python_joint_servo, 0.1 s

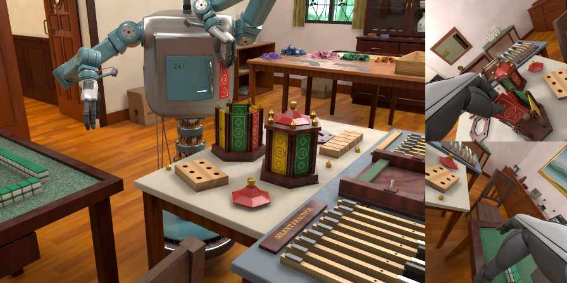R joints 24 59 -10 124 46 -82 34, 474 -346 150, 0 0 -100, 100 0 0, 96, tips 15 -12 123, 21 106 124, 4 106 125. L joints 144 18 -109 126 96 -95 145, 404 110 317, 12 0 -99, -70 -71 -8, 0, tips 16 -41 125, 21 -55 125, 4 -54 126. Torso joints 280. Base. Camera 1806 -79 544, -93 10 -34, 11 99 -1
right.servo_j([0.417, 1.021, -0.175, 2.160, 0.811, -1.426, 0.587])
right.gripper.move(0.096)
right.move_thumb(0.015, -0.012, 0.123)
right.move_index(0.021, 0.106, 0.124)
right.move_middle(0.004, 0.106, 0.125)
left.servo_j([2.513, 0.314, -1.903, 2.205, 1.680, -1.665, 2.523])
left.gripper.move(0.000)
left.move_thumb(0.016, -0.041, 0.125)
left.move_index(0.021, -0.055, 0.125)
left.move_middle(0.004, -0.054, 0.126)
torso.move(0.280)
base.move(0.000, 0.000, 0.000)

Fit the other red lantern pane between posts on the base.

left.servo_j([2.508, 0.314, -1.906, 2.213, 1.668, -1.659, 2.523])
left.move_thumb(0.016, -0.049, 0.122)
left.move_index(0.020, -0.050, 0.123)
left.move_middle(0.004, -0.050, 0.124)
